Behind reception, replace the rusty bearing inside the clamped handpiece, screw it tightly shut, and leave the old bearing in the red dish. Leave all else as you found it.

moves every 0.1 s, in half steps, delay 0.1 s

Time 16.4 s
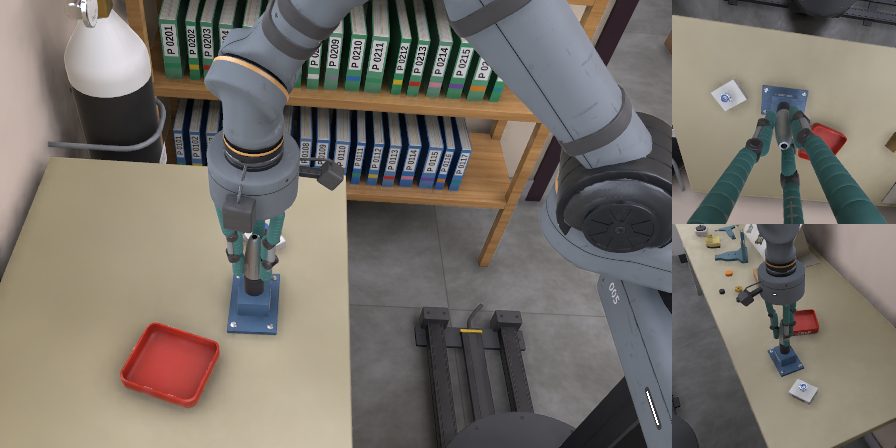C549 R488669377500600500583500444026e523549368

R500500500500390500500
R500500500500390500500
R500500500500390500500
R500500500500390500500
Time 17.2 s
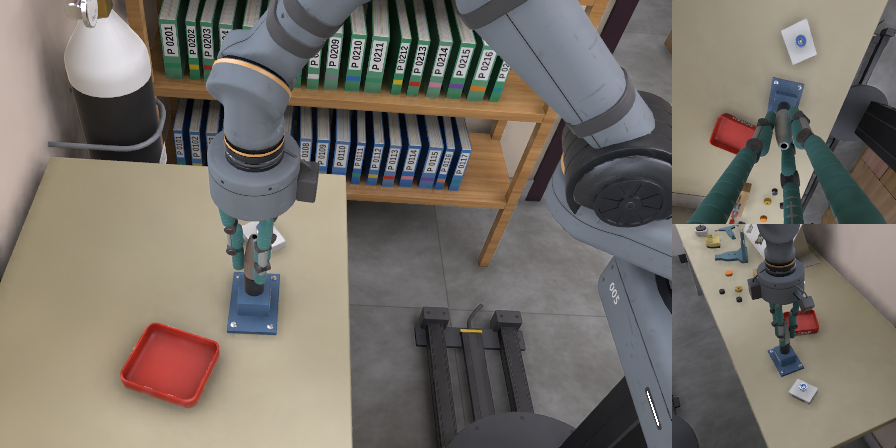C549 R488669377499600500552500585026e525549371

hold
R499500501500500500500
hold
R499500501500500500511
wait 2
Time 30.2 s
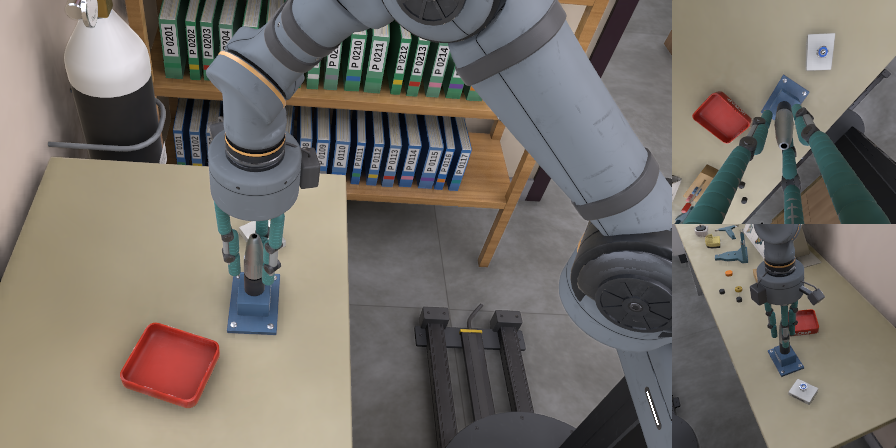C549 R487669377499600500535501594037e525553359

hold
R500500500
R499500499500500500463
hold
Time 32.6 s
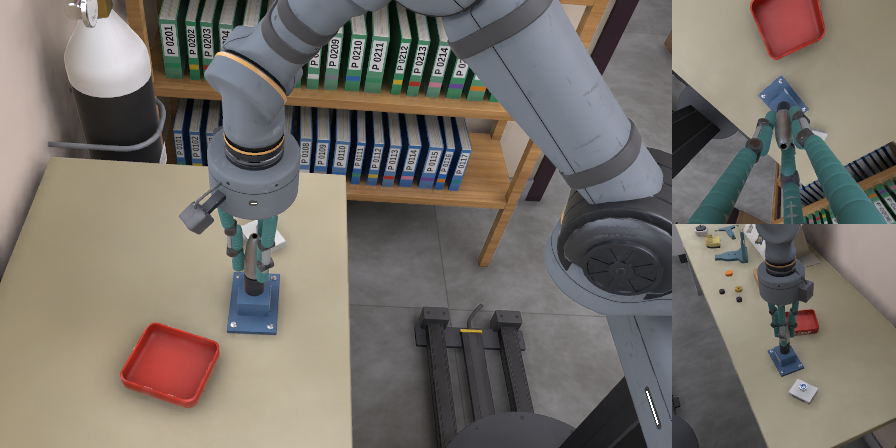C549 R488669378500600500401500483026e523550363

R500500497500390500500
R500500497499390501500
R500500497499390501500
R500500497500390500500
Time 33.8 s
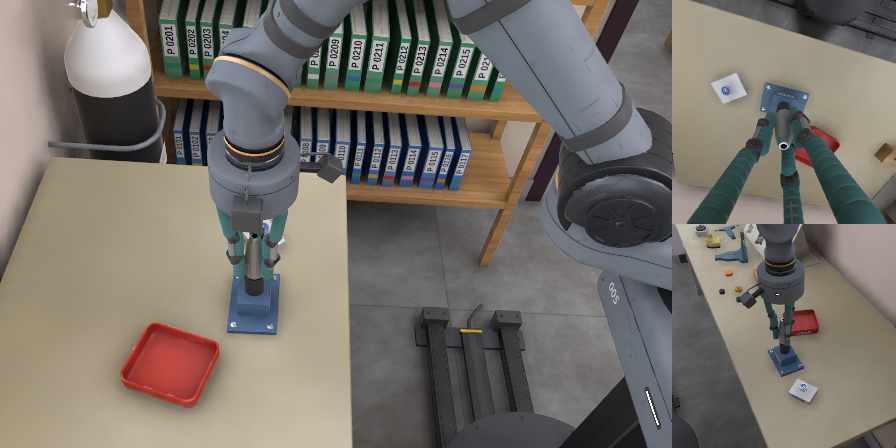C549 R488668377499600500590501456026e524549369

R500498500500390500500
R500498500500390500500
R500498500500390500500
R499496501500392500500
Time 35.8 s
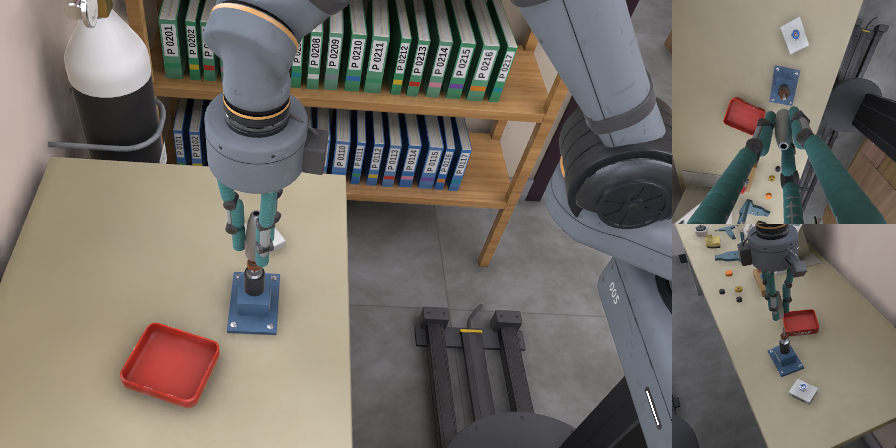C549 R489652370499600500560500580026e534540367

R516558428500508500500
R514572440500508500500
R510582456499508499500
R507584468497508500500
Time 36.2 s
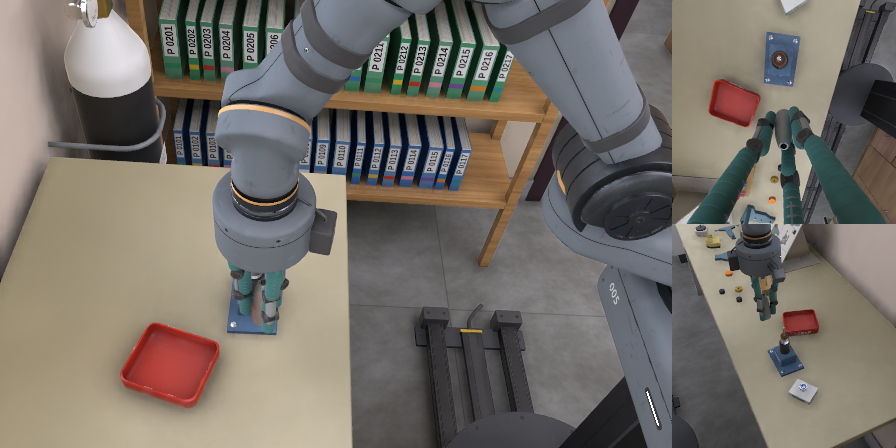C549 R493665355500600501565500576026e529543357

R505574483499508501500
R504560493500508500500
R501544499500508500500
R500530500499508501500
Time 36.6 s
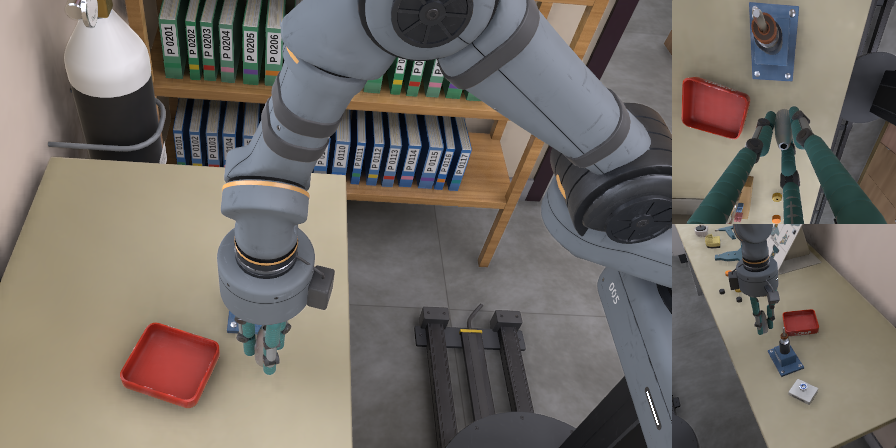C549 R494681352501600500569500572026e519553354

R500514500
R500504500500502500500
hold
hold
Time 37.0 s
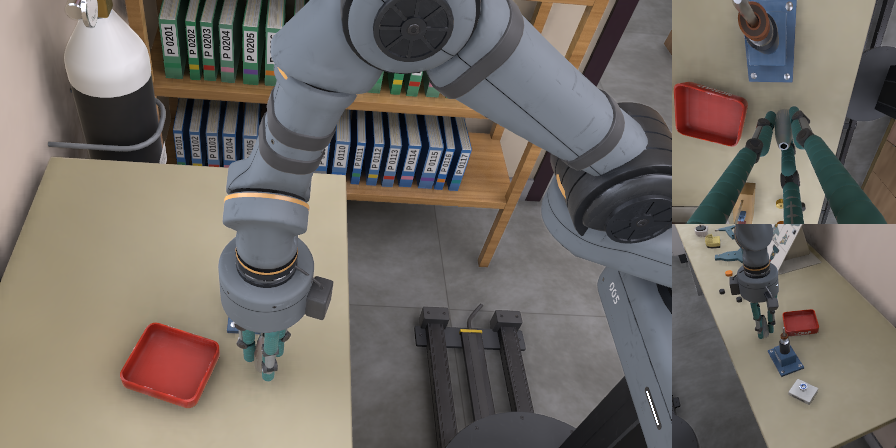C549 R493684352500600500572500570026e516556354

hold
R501500501
R501502501
R500506500
R500508500
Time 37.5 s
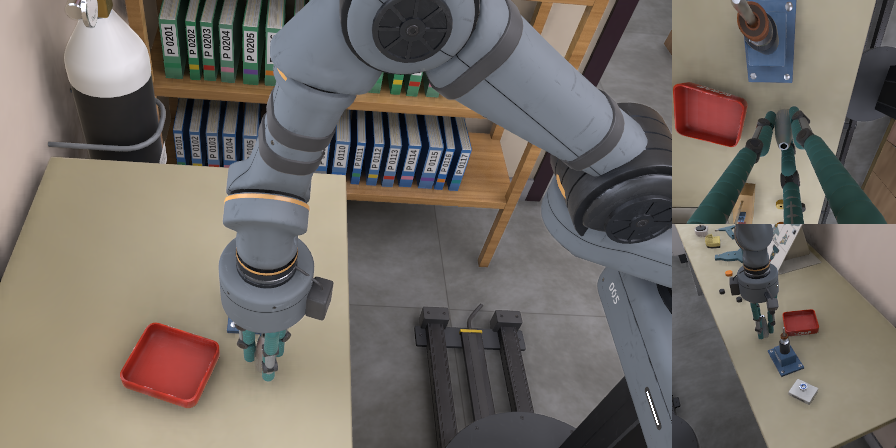C549 R494684352500600500572500570026e516556354

R500510500
R500510500501500501500
R500508500
R500508500
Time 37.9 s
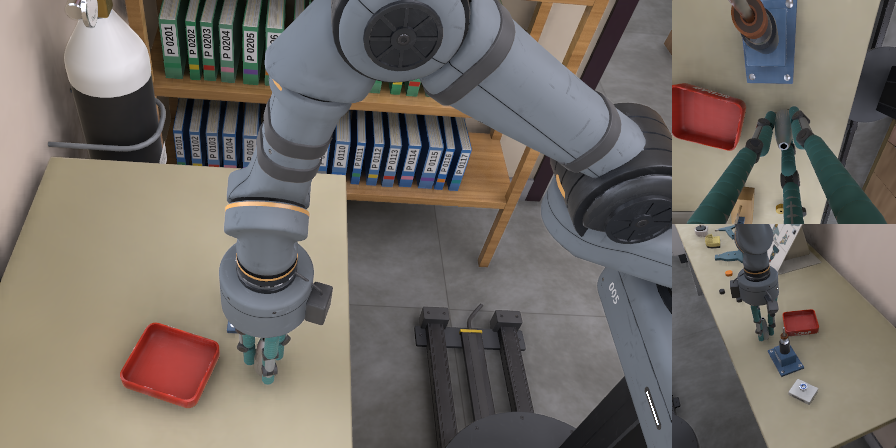C549 R493687352500600500572500570026e515558354

R500510500
R500510500
R500508500
R500500500
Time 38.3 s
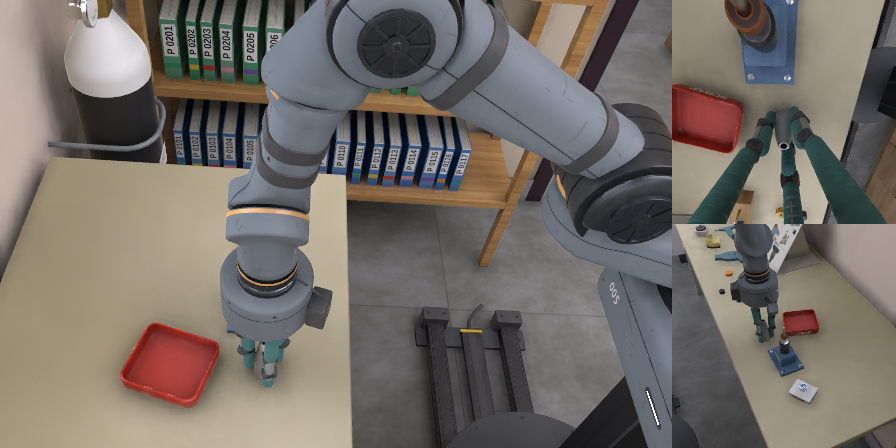C549 R493688352499600500572500570026e514559353

hold
hold
hold
hold
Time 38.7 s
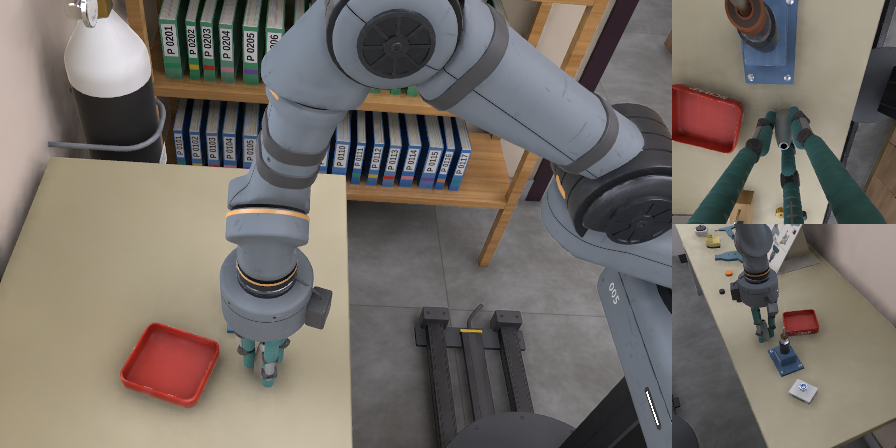C549 R494688352500600500572500570026e514559353

hold
R500500500500500500515
hold
hold
hold
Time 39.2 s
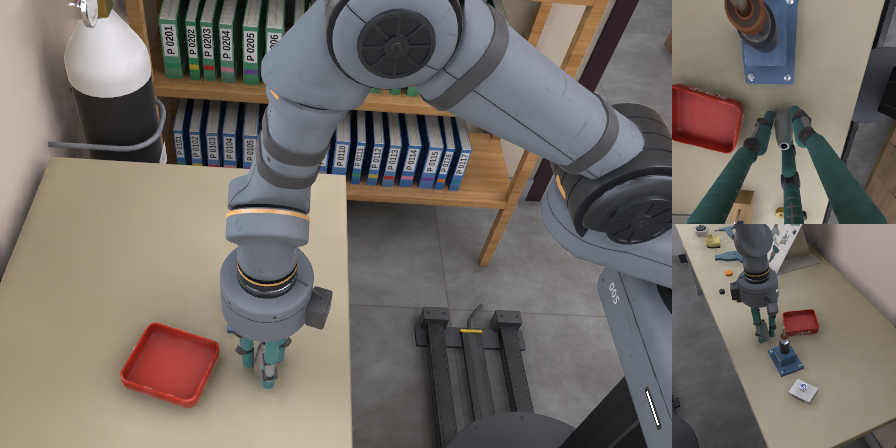C549 R494688352499600500572500570033e514559353

R500496500
R500478500
R500456500
R501434501
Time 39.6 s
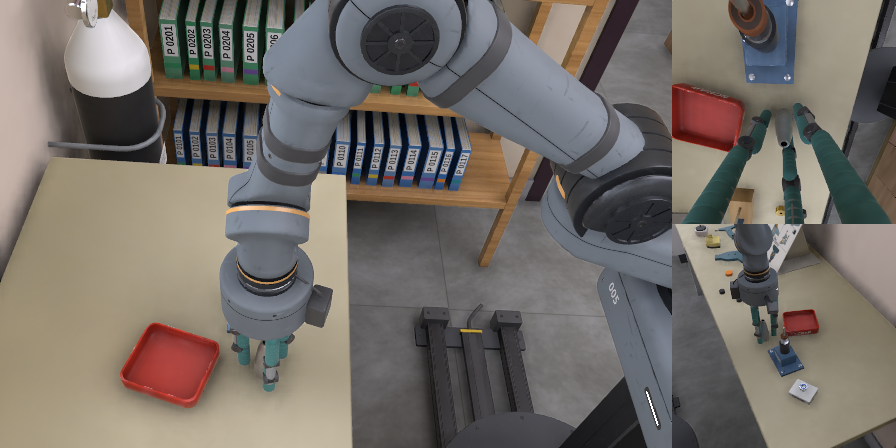C549 R493686352499600500572500570041e515558353

R500420503499500499493
R497414506
R497416516
R491422537
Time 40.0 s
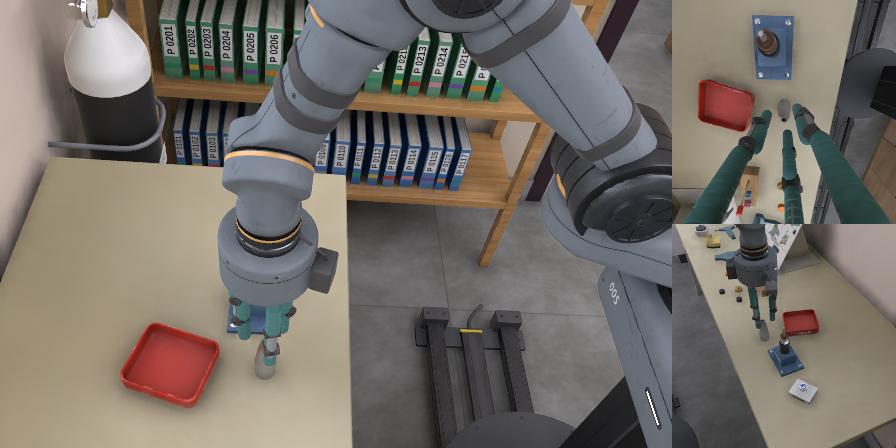C549 R493670352499600500572501570035e525546355

R486434560
R483456579
R481478587
R482498578
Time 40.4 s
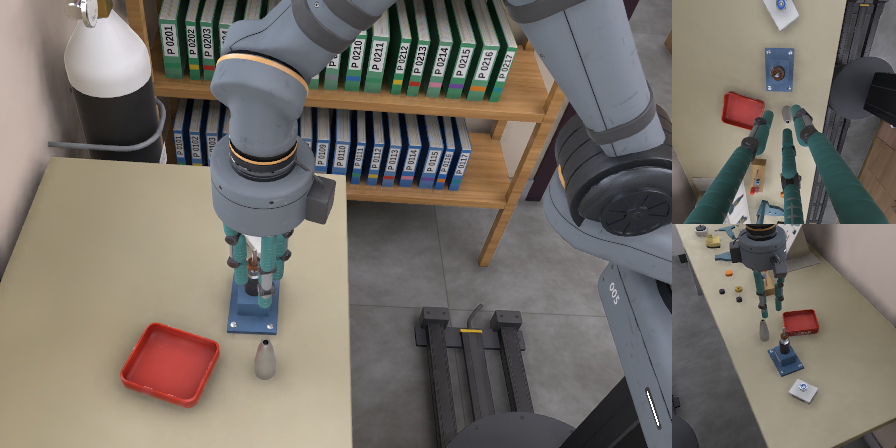C549 R491655364499600500571501570034e533540362

R486514557
R492526533
R496534513
R499540504
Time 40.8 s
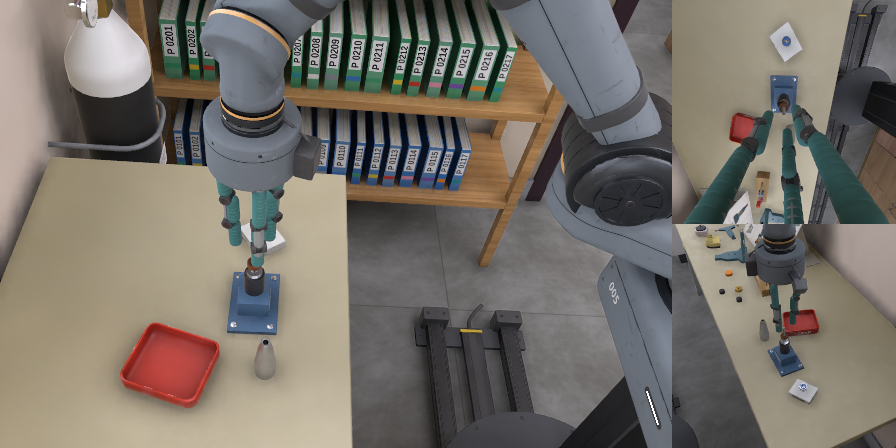C549 R488657377500600499571500570034e530544371

R501542501
R500534500
R501526499
R501514499
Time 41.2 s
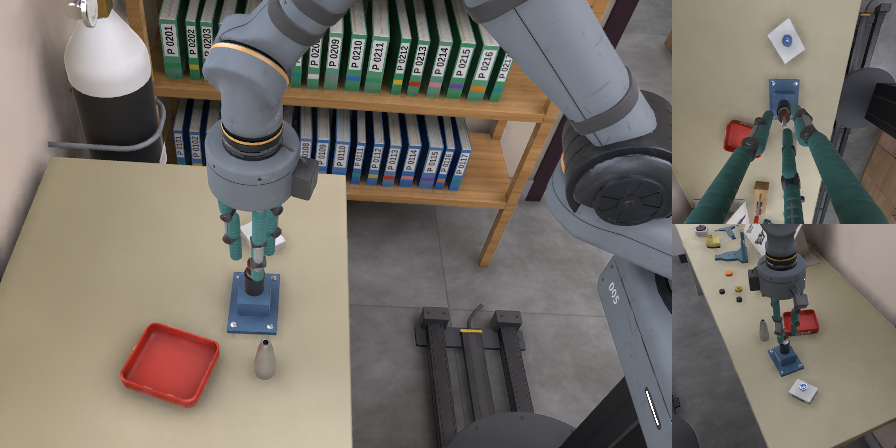C549 R488666377500600500572500570034e526548372

R500504500
hold
hold
R500500500500500500466
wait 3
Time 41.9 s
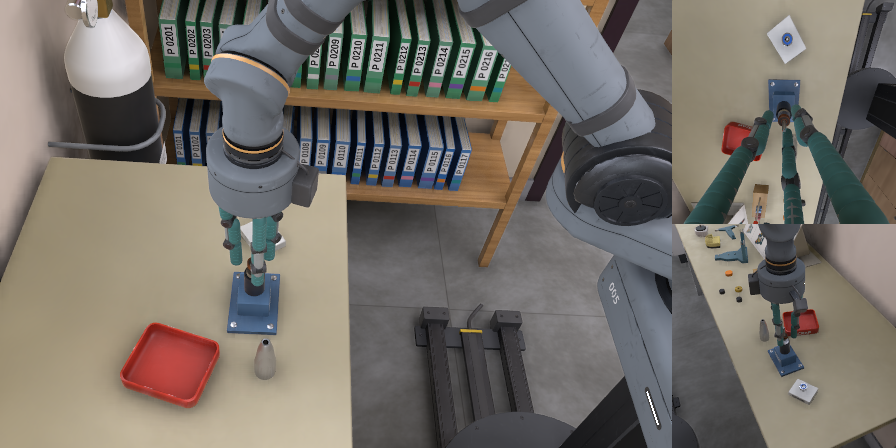C549 R488668377500600500572500570034e525549372

hold
hold
hold
hold
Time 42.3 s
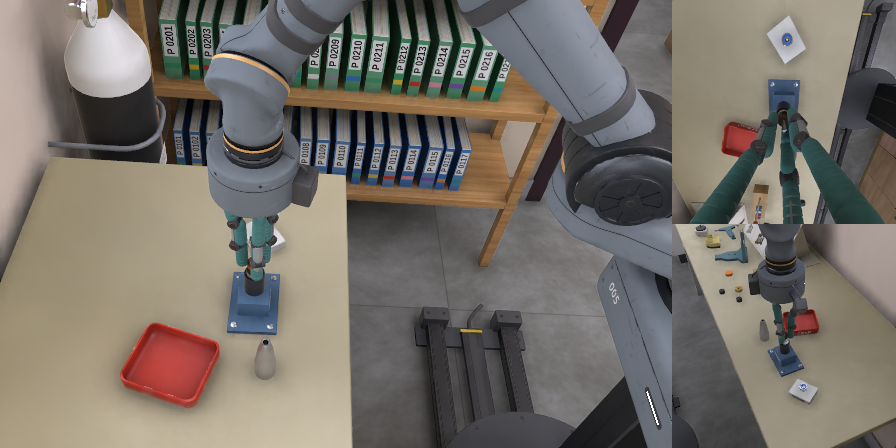C549 R488668377500600500572500570018e525549372

hold
hold
hold
hold
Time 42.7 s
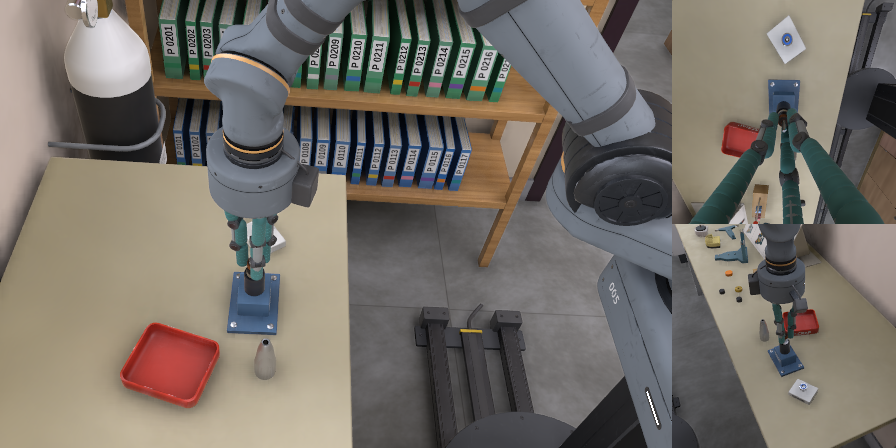C549 R488668377500600500572500570017e525549372

R499494499
R499488499
R499480499
R499472499
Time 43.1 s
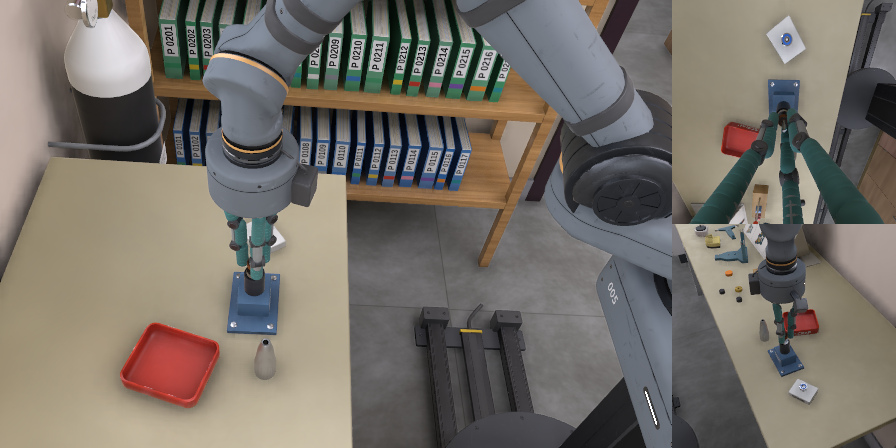C549 R488668377501600500572500570017e525549372

R499468499
R499468499
R499470499
R499476499
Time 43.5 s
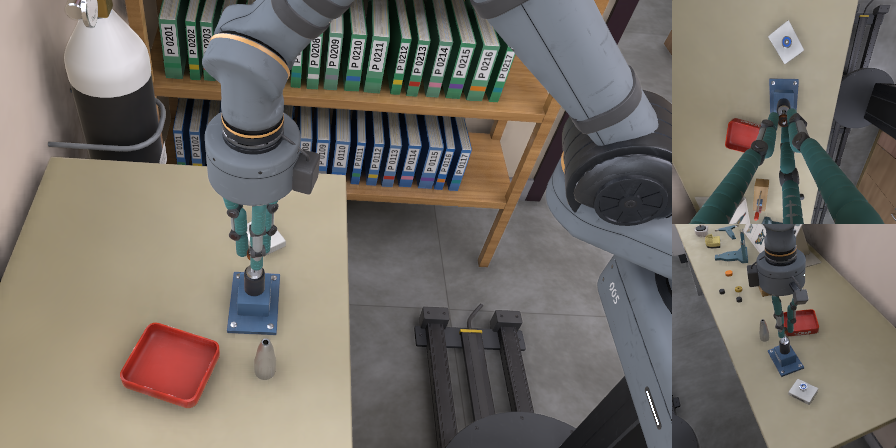C549 R488663377500600500571500570017e528546371

R499478499
R499478499
R501482501
R501486501
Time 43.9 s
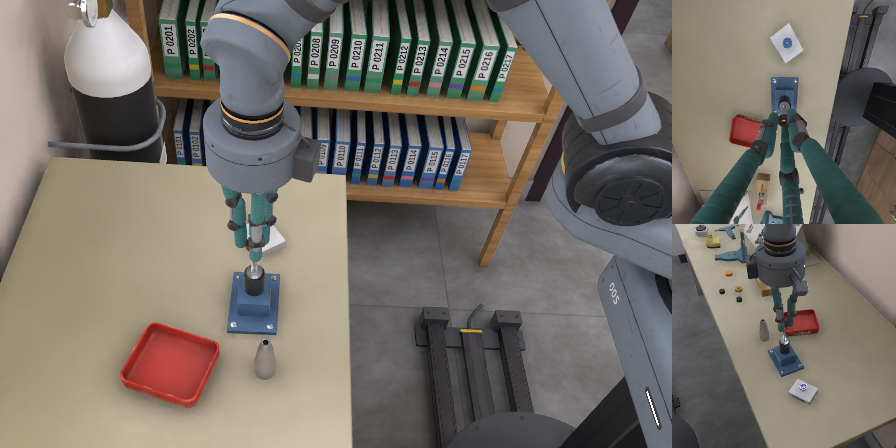C549 R488657377500600500571500570017e530544371

R501492501
hold
hold
hold
R494486495
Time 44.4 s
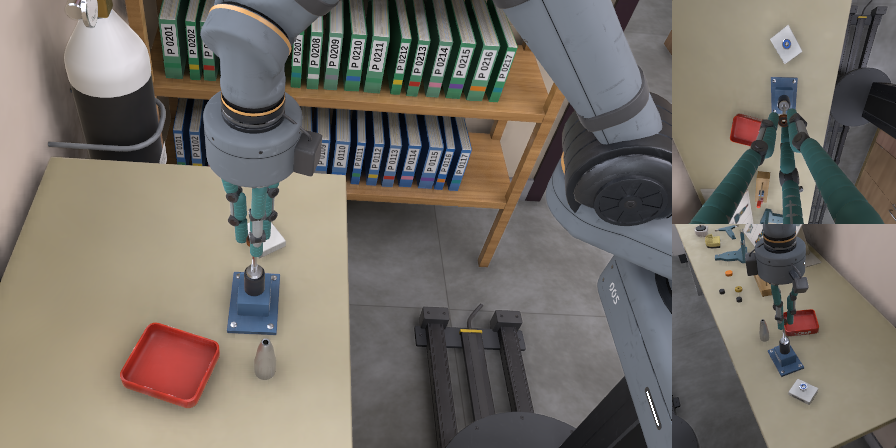C549 R488656377500600500571500570017e531543371

R486474485
R471478466
R453492447
R440512435
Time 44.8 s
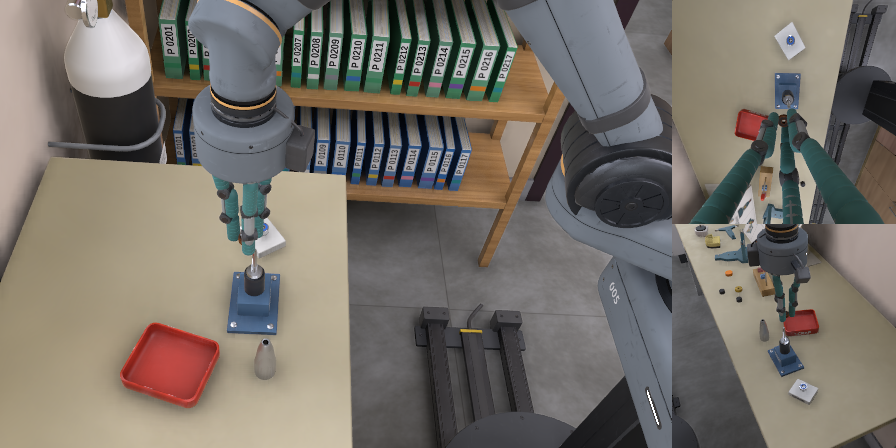C549 R484652374500600499572501570017e531543368

R437530433
R441548437
R447562442500500503500
R458572454
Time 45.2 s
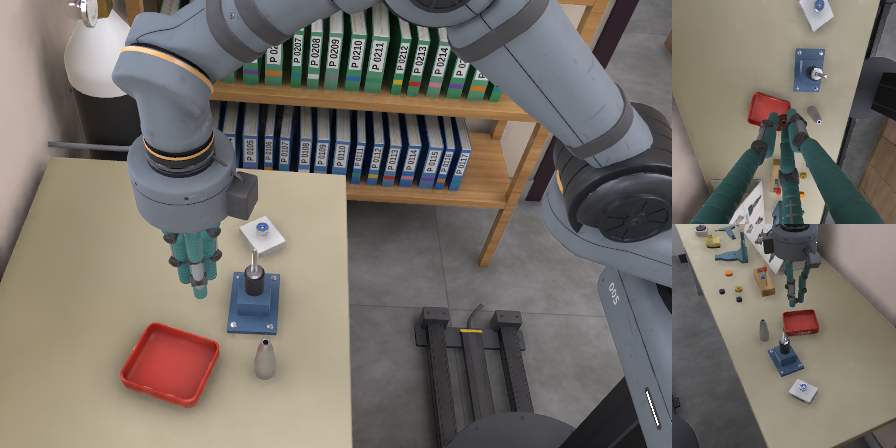C549 R471658359501600500571499570016e520551359

R466580467
R478576480
R490564491
R497548497
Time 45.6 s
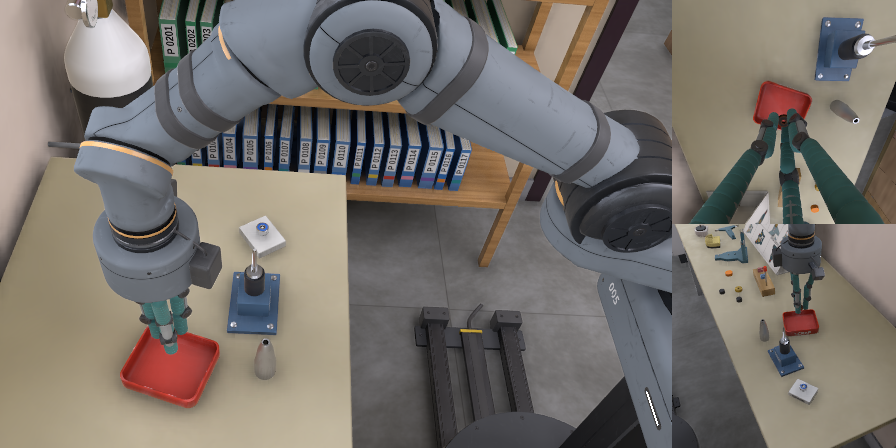C549 R464674351501600500571499570016e510564353

R500532500
R501516501
hold
hold
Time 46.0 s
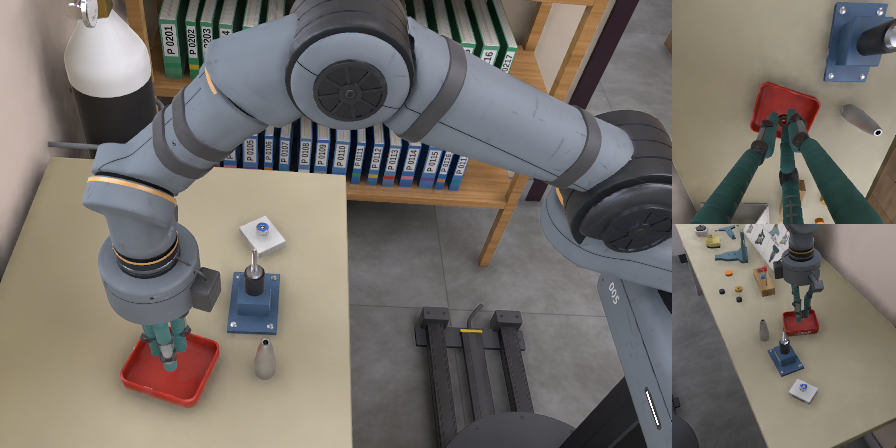C549 R464682351500600500571500570016e508569353

hold
hold
R500502500
R500506500
R499508499
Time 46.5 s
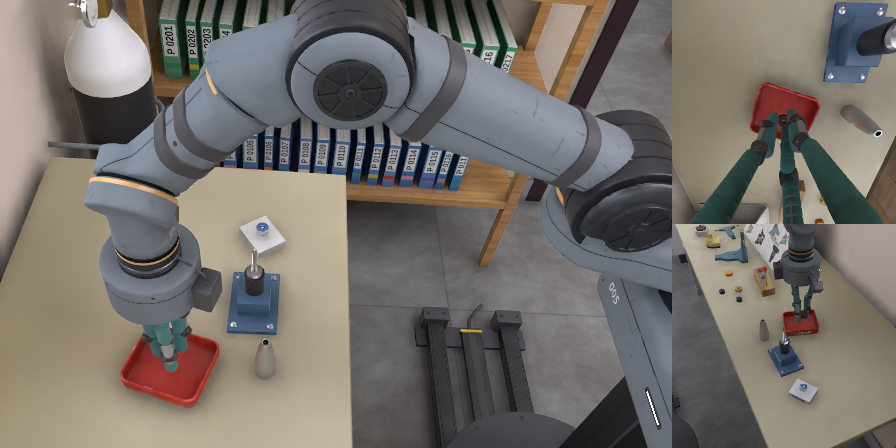C549 R464682351500600500572500570016e508569353

R499508499
R500510500
R500510503
R499510501
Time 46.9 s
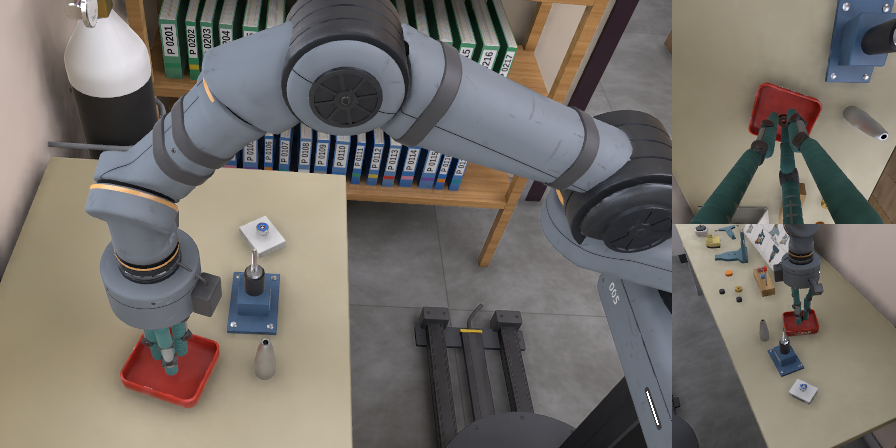C549 R464684351500600500571500570016e507570353

R500510500
R500510500
R500508500
R500508500
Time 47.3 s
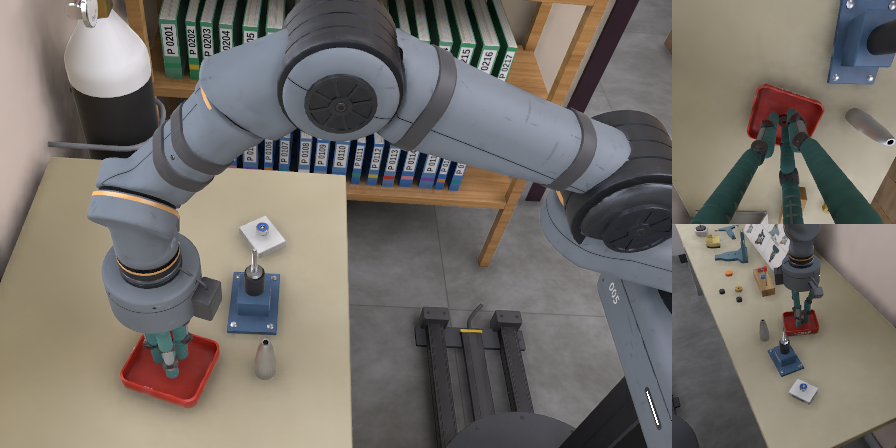C549 R464686351500600500572500570016e506572353

R500510500
R500510500
R500510500
R500508500
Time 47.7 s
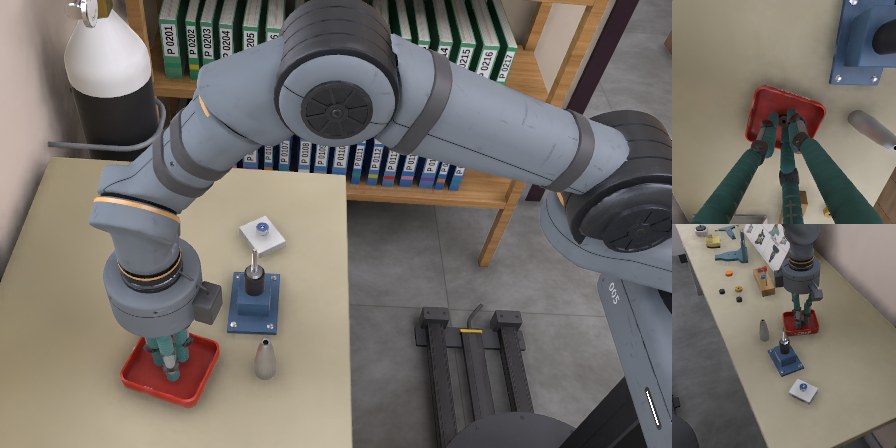C549 R464688351500600500572500570016e506574353

R500506500
R500504500
R500500500
hold
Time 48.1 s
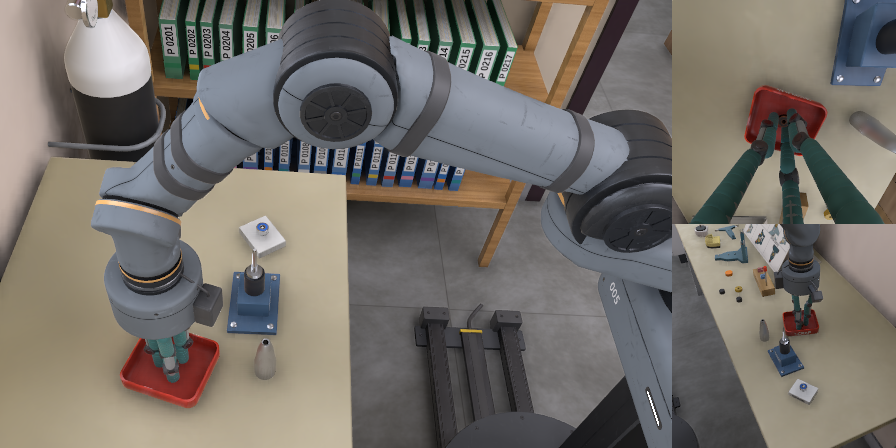C549 R463689351499600500572501570016e506574353

hold
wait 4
R500498500500500500510
R500498500500500500509
hold
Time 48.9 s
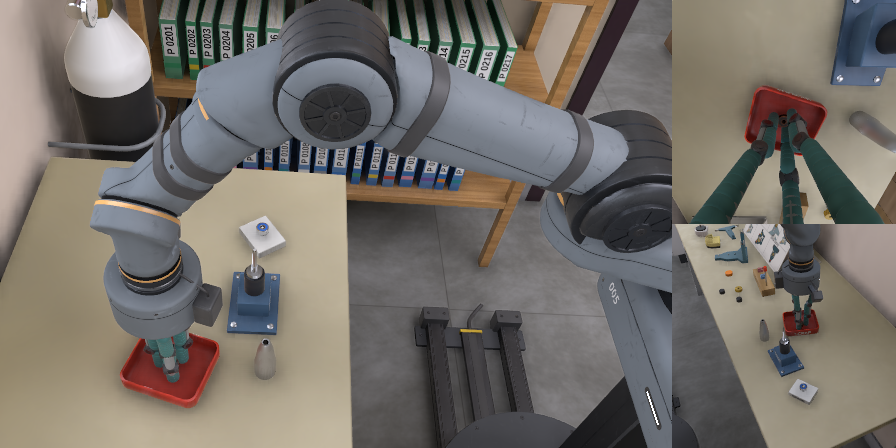C549 R463689351500600500572500570018e506574353

hold
R500496500
R500480500
R500462500500500500505
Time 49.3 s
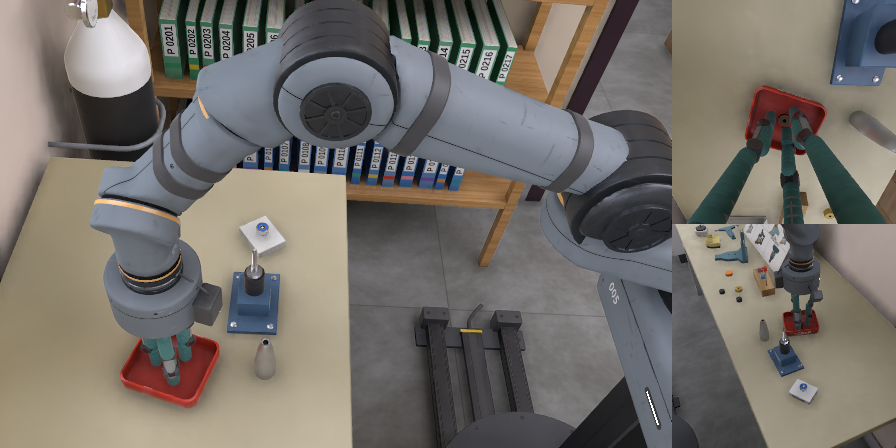C549 R463689351500600500572500570026e506574353

R500446503
R505438510
R513432530
R524432551
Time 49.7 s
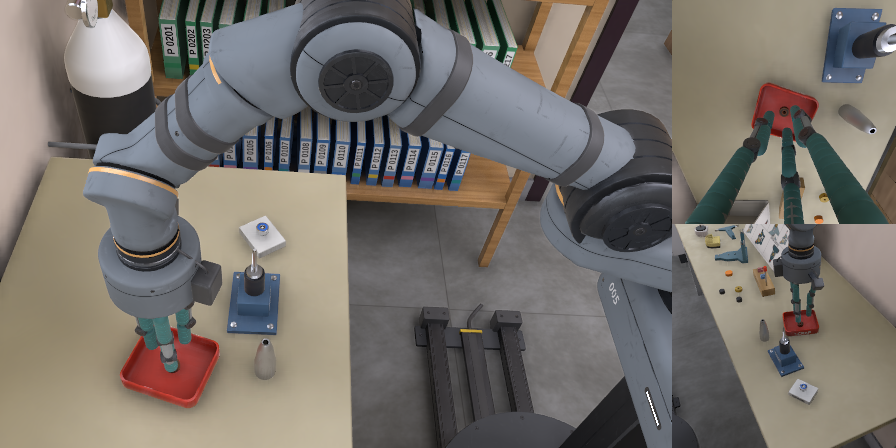C549 R464678352499600500572501570031e509566354

R531442570
R537456581
R540472587
R541482590
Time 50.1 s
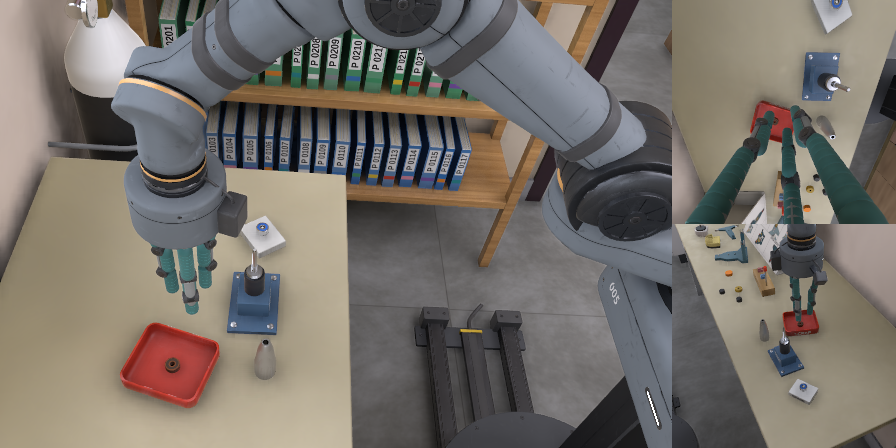C549 R470665366499600500572501570031e517555363

R541492590
R542502591
R541512593
R539524588
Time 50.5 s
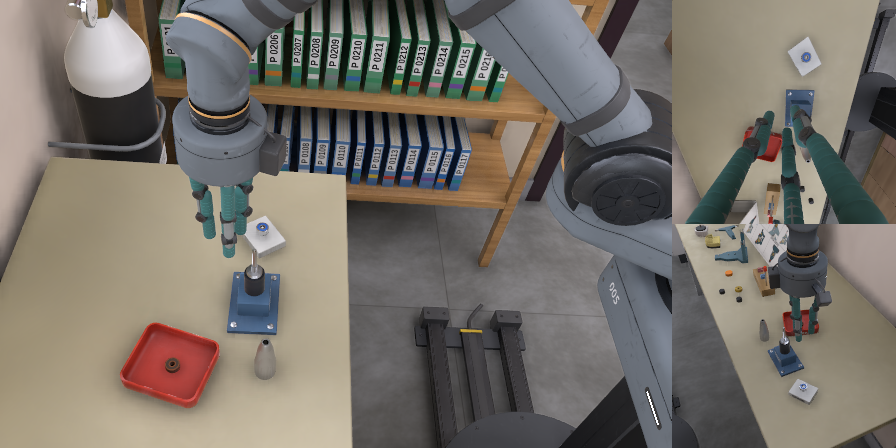C549 R478663383499600500571501570031e524552376

R534538576
R528550565
R518554543
R510550522
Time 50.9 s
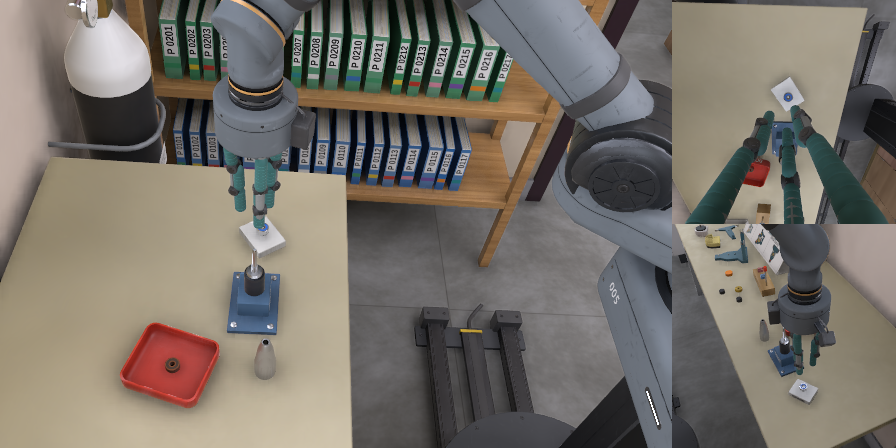C549 R487671404500600500571500570031e526556389

R505540507
R501528501
R500514500
hold
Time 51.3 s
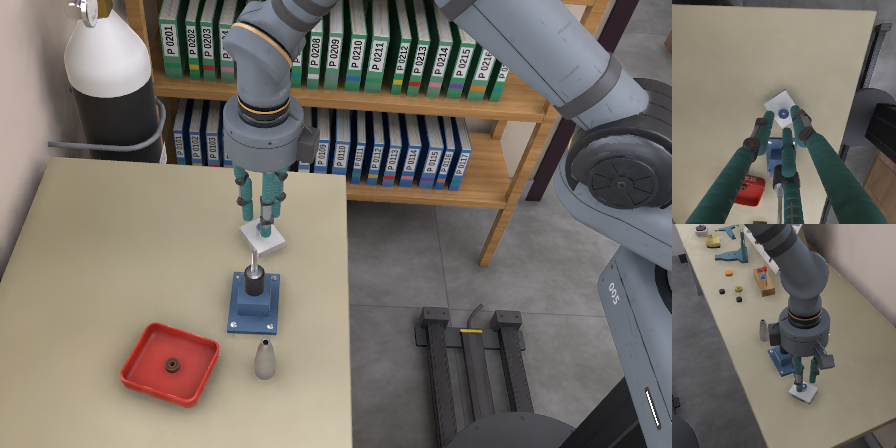C549 R488680407500600500572500570031e524561392

R500500500
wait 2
R499502501
R499504501
R499508501
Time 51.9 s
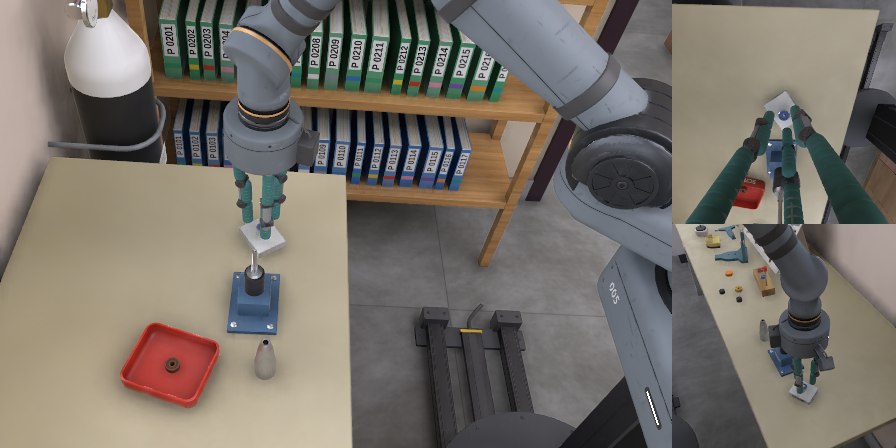C549 R488681407500600500572500570031e523562392

R500510500
R500510500
R501510499
R500510500
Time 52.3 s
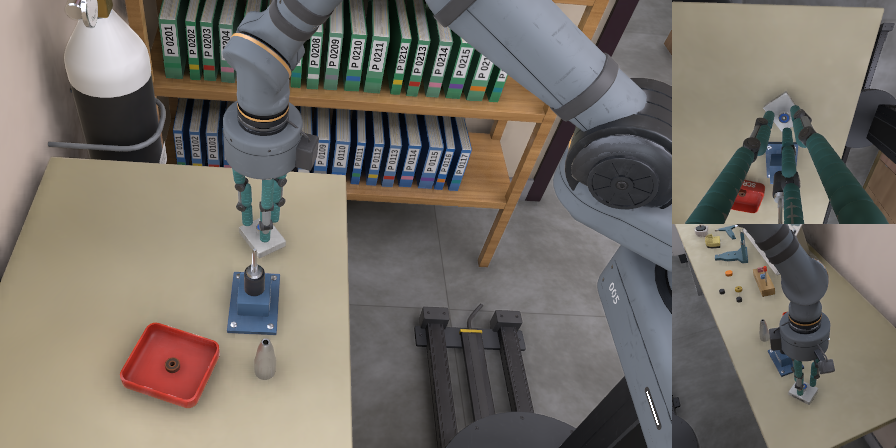C549 R488683407500600500572500570031e523563393

R500510500
R500510500
R500510500
R500506500
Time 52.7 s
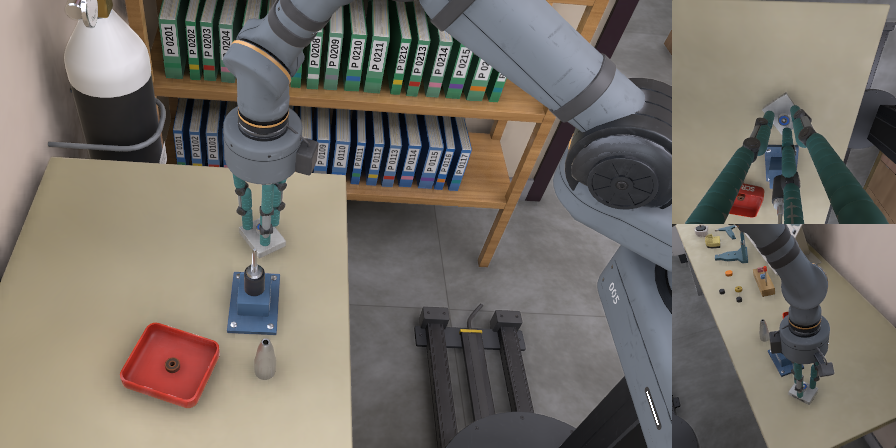C549 R488685407500600500572500570031e522565393

R500502500
hold
hold
R500500500500500500469
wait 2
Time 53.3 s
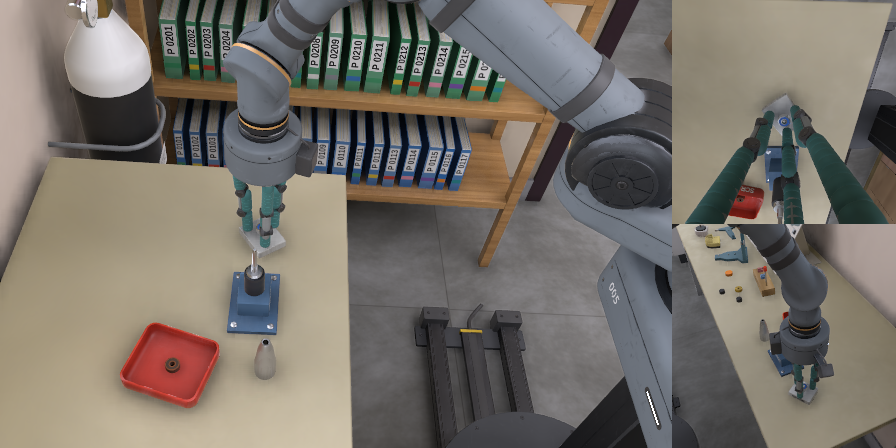C549 R488686407500600500572500570030e521565393

hold
hold
hold
hold
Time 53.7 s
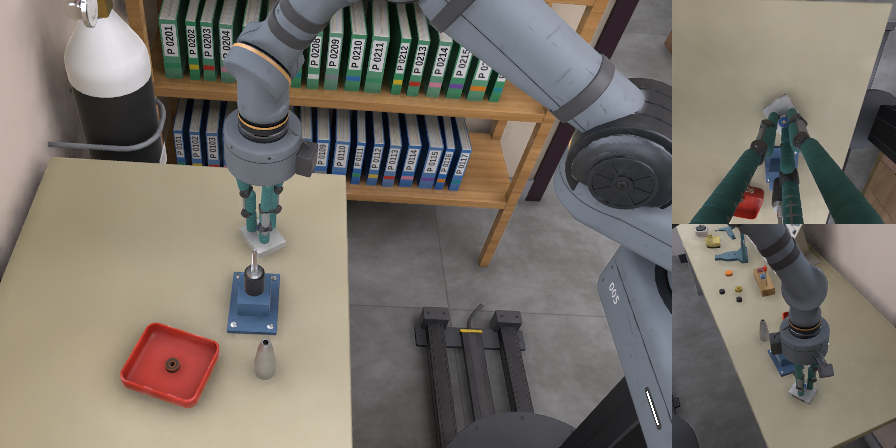C549 R488686407500600500572500570017e521565393

hold
hold
hold
R500488500
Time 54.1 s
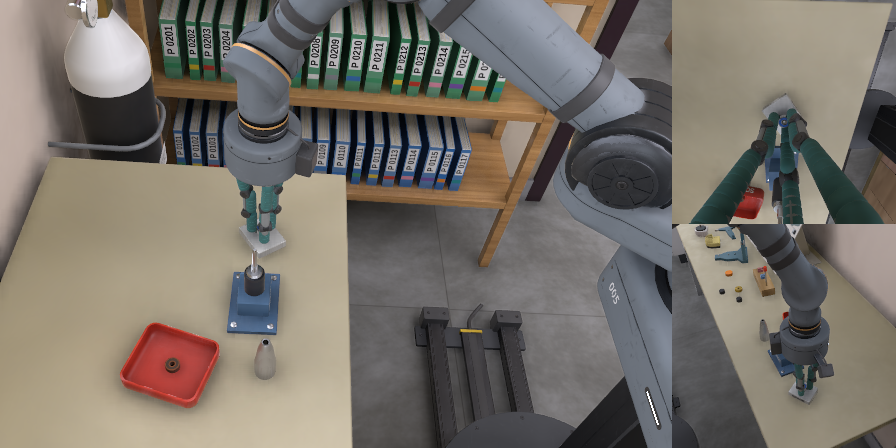C549 R488686407500600500572500570016e521565393

R500474500
R501464499
R500456497
R500440492
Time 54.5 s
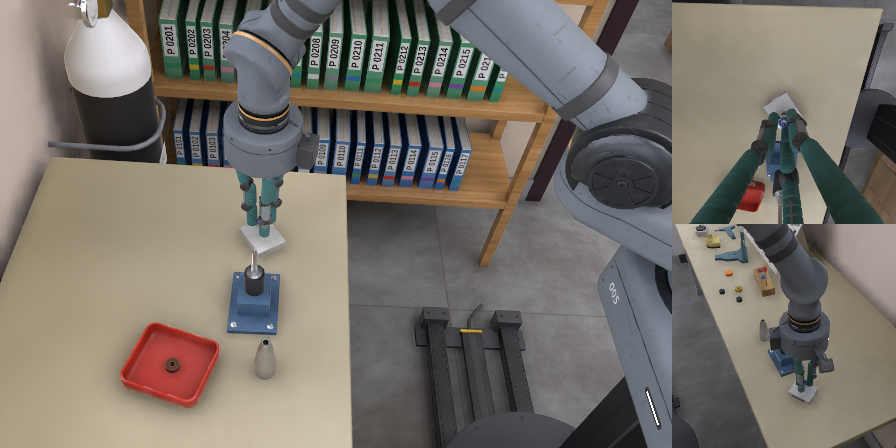C549 R488681407499600500572500570016e523562392

R500424482
R499420465
R499422451
R499434432
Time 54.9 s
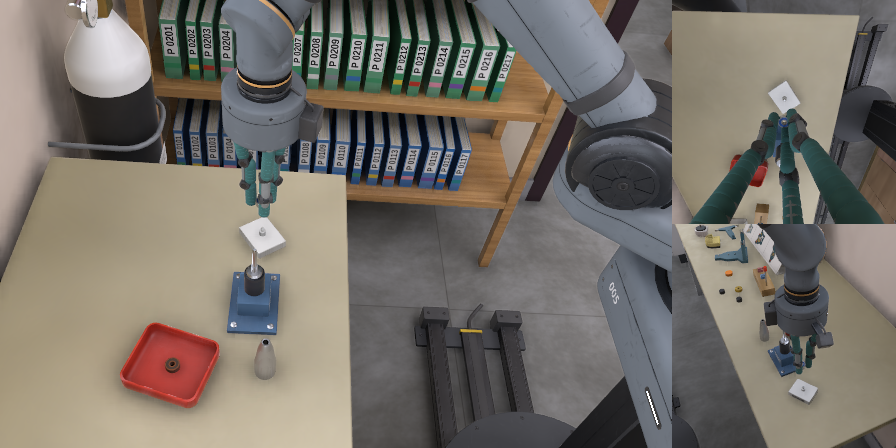C549 R488665403499600500572501570016e529551387

R500450422
R498470421
R497488428
R498506442
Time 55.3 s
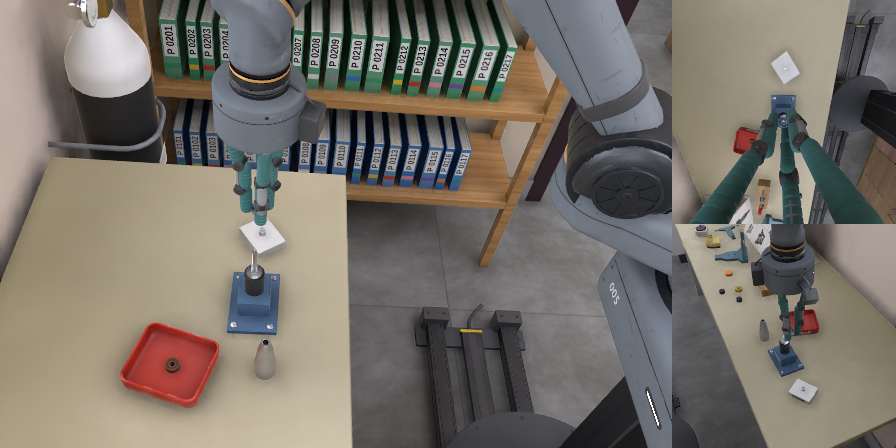C549 R488654387499600500572500570016e533543376

R498518460
R499522480
R500520494499500501500
R501512499
